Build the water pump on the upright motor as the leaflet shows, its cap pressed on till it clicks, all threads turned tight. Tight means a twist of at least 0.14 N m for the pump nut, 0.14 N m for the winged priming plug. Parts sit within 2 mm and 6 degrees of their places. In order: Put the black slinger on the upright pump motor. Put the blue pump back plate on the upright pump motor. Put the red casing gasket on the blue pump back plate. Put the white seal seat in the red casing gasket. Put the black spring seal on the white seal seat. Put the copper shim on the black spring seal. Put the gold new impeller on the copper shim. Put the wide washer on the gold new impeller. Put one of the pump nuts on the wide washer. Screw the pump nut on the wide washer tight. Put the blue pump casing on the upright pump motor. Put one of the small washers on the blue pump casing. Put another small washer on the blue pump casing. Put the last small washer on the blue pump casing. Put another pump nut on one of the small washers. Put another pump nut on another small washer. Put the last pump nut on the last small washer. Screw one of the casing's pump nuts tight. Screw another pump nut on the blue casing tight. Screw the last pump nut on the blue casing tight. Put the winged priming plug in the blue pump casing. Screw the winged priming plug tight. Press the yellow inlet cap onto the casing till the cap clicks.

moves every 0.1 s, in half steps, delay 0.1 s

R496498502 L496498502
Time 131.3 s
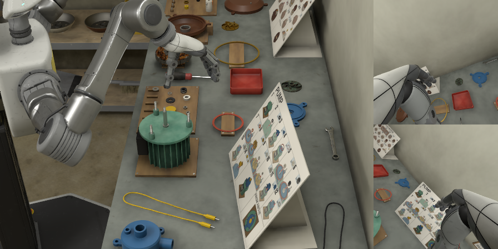C536 R491711586500600500595500530104t509490633i525612635m507613635r489613631e417717534 L500698727500600500405500470104t509510633i525388635m507387635r489387631e418688776

R496494502 L496494502
R496484500e500484500 L496486502e504490498
R496472500e500472500 L496474502e504476498
R496460502e500460500 L496460502e502464498
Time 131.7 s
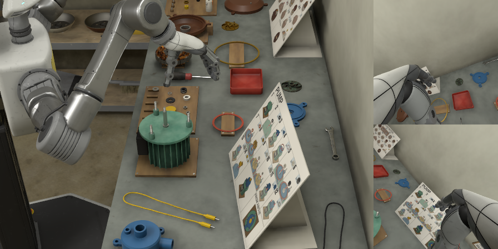C536 R491707586500600500595500530104t509490633i525612635m507613635r489613631e416714534 L500694727500600500405500470104t509510633i525388635m507387635r489387631e418685776

R496450502e498450502 L496450502e502458494
R498442502e494442504 L496444500e504454492
R498450502e496448502 L498450500e504456494
R496452502e498452500 L498452502e504456496
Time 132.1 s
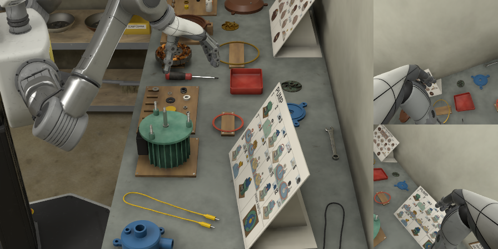C536 R491697586500600500595500530104t509490633i525612635m507613635r489613631e416704534 L500685727500600500405500470104t509510633i525388635m507387635r489387631e418675775

R496454502e500454500 L498454502e502458498
R496454502e498454500 L496456502e502458498
R496456502e498456500 L496456502e502460498
R496456500e498456500 L496456500e504460498
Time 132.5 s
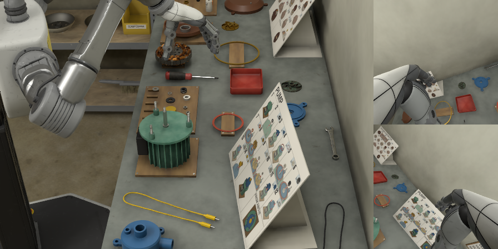C536 R491687586500600500595500530104t509490633i525612635m507613635r489613631e416694534 L500674727500600500405500470104t509510633i525388635m507387635r489387631e418666775

R496456500e500456500 L496456500e504458498
R496456502e500456500 L496456502e502458498
R496454502e500454502 L496456502e502458498
R496454502e498454502 L496456502e504460498
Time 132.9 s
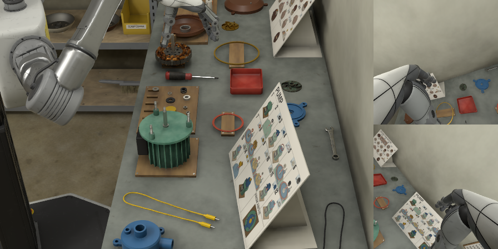C536 R491679586500600500595500530104t509490633i525612635m507613635r489613631e416685534 L500666727500600500405500470104t509510633i525388635m507387635r489387631e418657775

R496456502e500456500 L496456502e504460498
R496460502e502460500 L496460502e504460500
R496468502e504468498 L496468502e504464504
R496482500 L496482502e504478502
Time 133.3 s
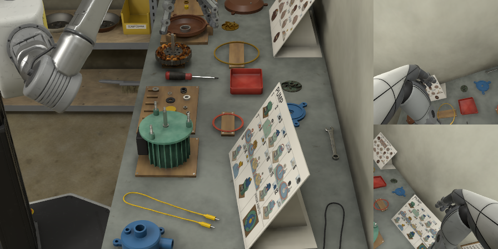C536 R491671587500600500595500530104t509490633i525612635m507613635r489613631e417678534 L500658727500600500405500470104t509510633i525388635m507387635r489387631e418648776

R498492500
R498498502 L498498502
hold
hold
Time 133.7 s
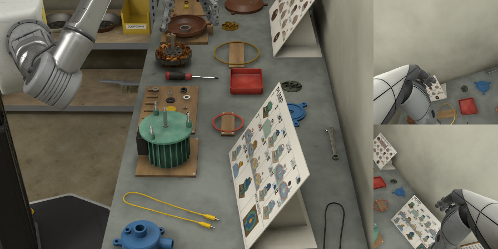C536 R491671586500600500595500530104t509490633i525612635m507613635r489613631e417677534 L500658727500600500405500470104t509510633i525388635m507387635r489387631e418647776

hold
B498499497
B493496485
B485491469
B476487453
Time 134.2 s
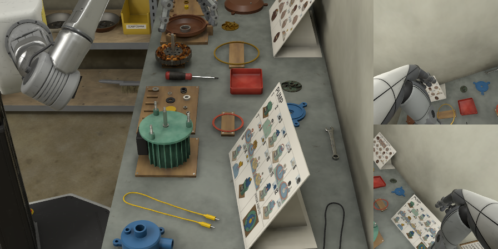C536 R488670582499600500596501527104t509490633i525612635m507613635r489613631e408677528 L501658723499600500404499473104t509510633i525388635m506387635r489387631e420647770

B469484441
B466483433
B465482432
B467483435
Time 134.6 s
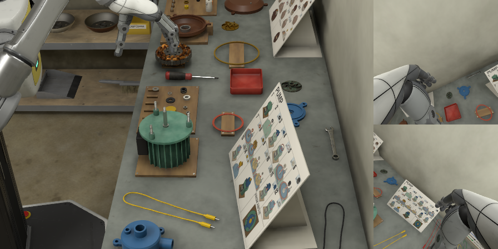C536 R458671547500600501599500510104t509490633i525612635m507613635r489613631e370678509 L496657682500600500401500490104t509510633i525388635m507387635r489387631e426647745

B472485444
B479489457
B487493474
hold
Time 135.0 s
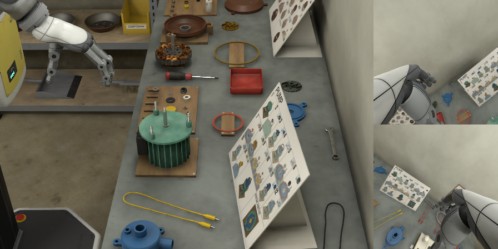C536 R429670523500600501600500495104t509490633i525612635m507613635r489613631e341676500 L487657651500600501400500505104t509510633i525388635m507387635r489387631e428647727

hold
hold
hold
hold
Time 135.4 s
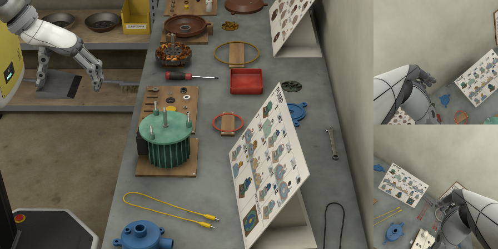C536 R430671524499600500600501495104t509490633i525612635m507613635r489613631e341677500 L488658652499600500400499505104t509510633i525388635m506387635r489387631e428647726

hold
hold
hold
hold
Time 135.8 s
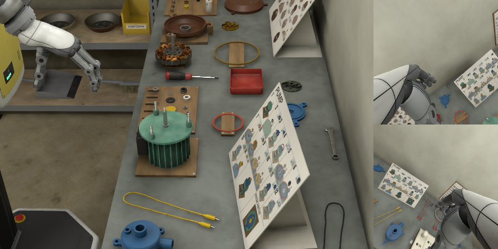C536 R429670523500600500600500495104t509490633i525612635m507613635r489613631e341677500 L487657651500600500400500505104t509510633i525388635m507387635r489387631e428647726

hold
hold
R496500502
R502506502500498500500
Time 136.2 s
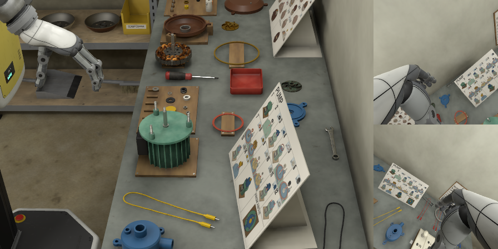C536 R429670523500600500600500495104t509490633i525612635m507613635r489613631e341677500 L487658652500600500400500505104t509510633i525388635m507387635r489387631e428647726

R512516504500496500500
R522526504500494500500e506506498
R530536506500494500500e512512496
R538546507500492500500e514514496
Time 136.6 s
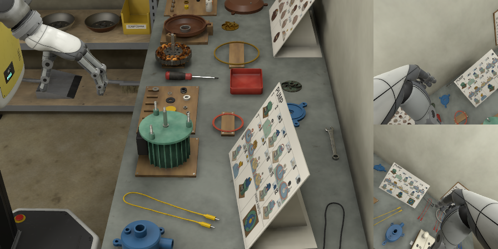C536 R433675523499600500600501498104t509490633i525612635m507613635r489613631e342678499 L487658652500600500400500505104t509510633i525388635m507387635r489387631e428647726

R542558509500488500500e516516496
R546568513500486498500e518524494
R552576519500484498500e524524494
R554584525502480498500e528524496
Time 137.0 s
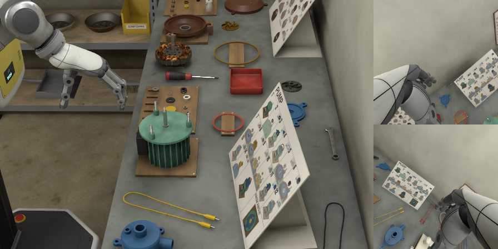C536 R443688525499600500600501507104t509490633i525612635m507613635r489613631e346682498 L487658651500600500400500505104t509510633i525388635m507387635r489387631e428647726

R555592533500478498500e532526495
R553598541500476498500e534530495
R551600549500476498500e536526497
R545602555502474498500e536522499
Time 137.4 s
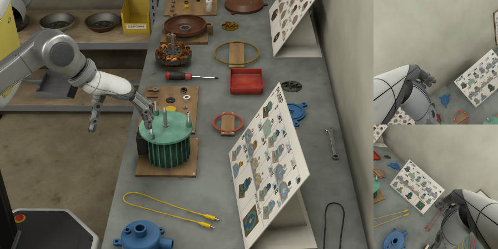C536 R455708532498600500597502523104t509490633i525612635m507613635r489613631e353687498 L487658651500600500400500505104t509510633i525388635m507387635r489387631e428647726

R537602559502472498500e536516501
R529600564500472498500e540516503
R523594566500474496500e538518503
R515588564500474496500e538514505
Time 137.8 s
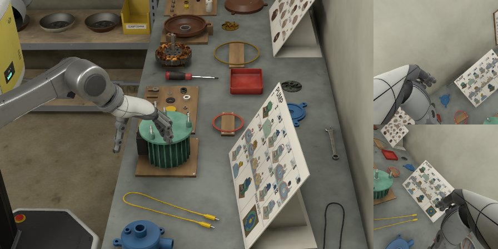C536 R462730544498600500591502542104t509490633i525612635m507613635r489613631e361690499 L487658652500600500400500505104t509510633i525388635m507387635r489387631e428647726

R507582562502474498500e534508505
R501572558502476498500e536508507
R497564552500478498500e532504507
R495554544500482498500e528502508
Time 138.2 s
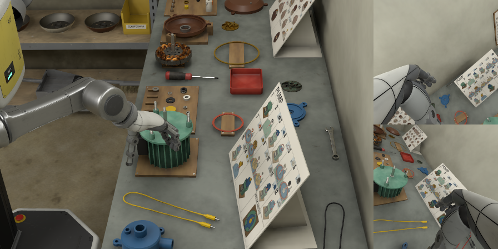C536 R464749557499600500581501559104t509490633i525612635m507613635r489613631e368691500 L487658652500600500400500505104t509510633i525388635m507387635r489387631e428647726

R493542536502486498500e522504506
R490534528502488498500e518500506
R492522520500492500500e518500506
R494512512500494500500e512500504
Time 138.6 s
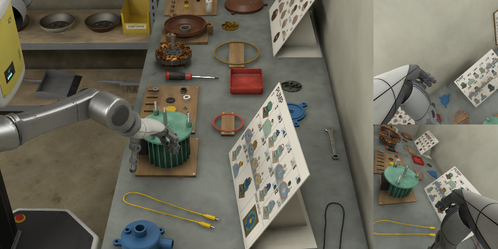C536 R463757563500600500575500566104t509490633i525612635m507613635r489613631e371690501 L487658651500600500400500505104t509510633i525388635m507387635r489387631e428647726

R496504508e508504502
hold
hold
hold
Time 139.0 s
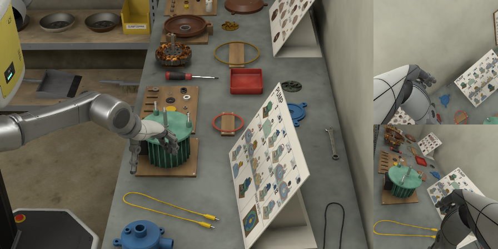C536 R463757564500600500574500567104t509490633i525612635m507613635r489613631e371691501 L487658652500600500400500505104t509510633i525388635m507387635r489387631e428647726

hold
hold
R496496502
hold
R496496504
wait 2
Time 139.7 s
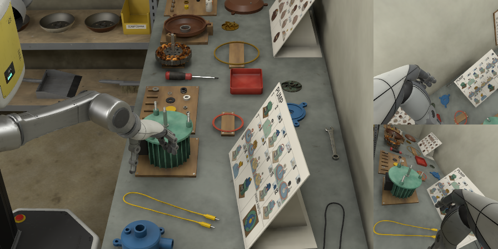C536 R463757564500600500574500567104t509490633i525612635m507613635r489613631e371690501 L487658652500600500400500505104t509510633i525388635m507387635r489387631e428647726

hold
Li499500500m500505500r500501500
Li496500500m499530495r499519501
Li494500500m499557473r499551488
Li493500500m500555455r500566456
Lm501531453r501546447
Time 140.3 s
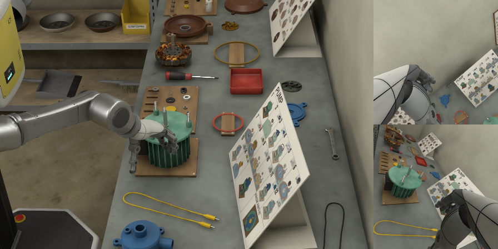C536 R463757564500600500574500567104t509490633i525612635m507613635r489613631e371690501 L487658652500600500400500505083t509510633i520388635m506434619r488426626e428647726

Lm501510472r502517459
Lr501502483
Lm500501497r501501493
Lr500499495
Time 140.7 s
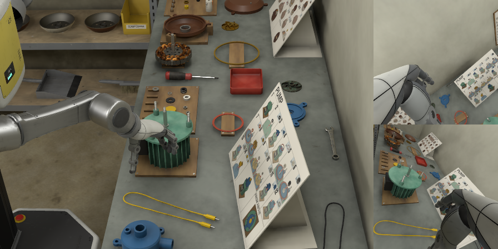C536 R463757564500600500574500567104t509490633i525612635m507613635r489613631e371690501 L487658652500600500400500505073t509510633i517388634m506453582r489457576e428647726

L496500504t501497501i500506502
L496512508500502500500t501493501i500510502r500499498
L494530516500504500500t502490501i500512501
L490556530500508500500t502490500i500511500
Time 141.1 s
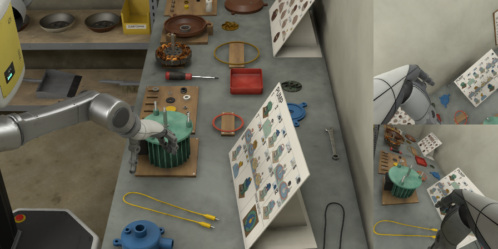C536 R463757564500600500574500567104t509490633i525612635m507613635r489613631e371690501 L487660652500600500400500506064t509505634i517396636m507453581r489456571e428649729

L487578540500512500500t502491500i500509498
L487594546498514500500t502491497i500509494
L485598544498514502500t502490494i499510491e501556574
L485600544500514502500t503490491i500509490e497554568
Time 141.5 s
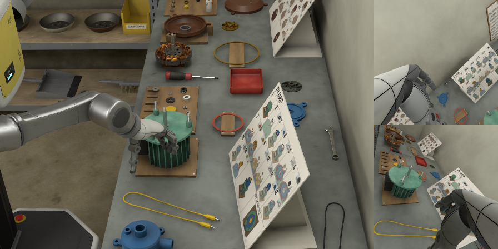C536 R463757564500600500574500567104t509490633i525612635m507613635r489613631e371690501 L485677660501600500401501515044t512492633i517410632m507453581r490456571e429660744

R498498500 L485598544500514500500t503490491i500504495e493558568
L485600544500514500500t501496495i500504497e491564566
L485600546500514502500t501498497i500504499e487560562
L485600546500514502500t500499499e483560560
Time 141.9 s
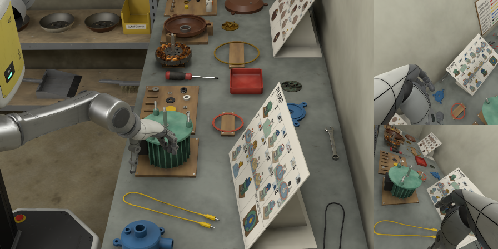C536 R463757564500600500574500567104t509490633i525612635m507613635r489613631e371690501 L482701670501600501403500526030t514482623i516419624m507453581r490456571e426672759

L485598546498514502500e479558556
L485598546498514502500t500497500
L487598546500514500500t500501501
L487600544500514500500t500498500i501504499m500500499r500500499
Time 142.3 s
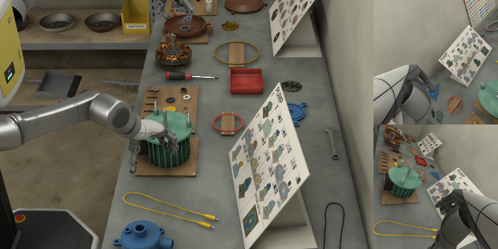C536 R463757564500600500574500567104t509490633i525612635m507613635r489613631e371690501 L480719678500600500406500535027t515480623i517420624m507453581r490456571e421684771

L485600544500514500500t500501500i500500499r499500500
L485600544500514500500
L485600544500514500500t500498500i499498501r500500501e467546539
L485600544498514500500i500499501m500500501
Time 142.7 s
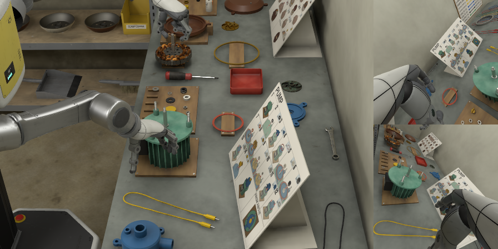C536 R463757564500600500574500567104t509490633i525612635m507613635r489613631e371690501 L477741687500600501410500544027t514481623i517421623m507453580r489456571e414695780

L485598544498512500500
L487598544500512500500
L487600546500514500500
L487600544500514500500
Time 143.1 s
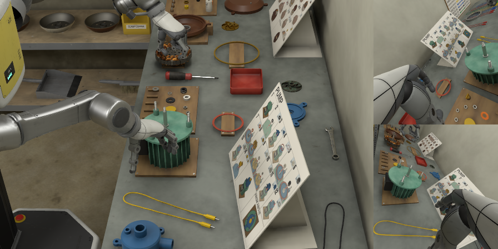C536 R463757564500600500574500567104t509490633i525612635m507613635r489613631e371690501 L474762696500600500415500553025t515478623i517420624m507453581r489456572e406704787

L485600544500514500500
L485600544500514500500e476534514
L485598544498514500500
L487596542498512500500
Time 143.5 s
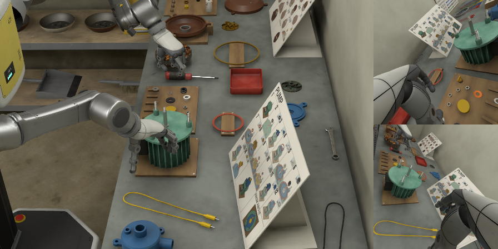C536 R463757564500600500574500567104t509490633i525612635m507613635r489613631e371691501 L472784705500600500421500562025t515478623i517420624m507453581r489456572e400712791

L487592540500512500500
L489572532500510500500
L490548522500506498500
L494522510
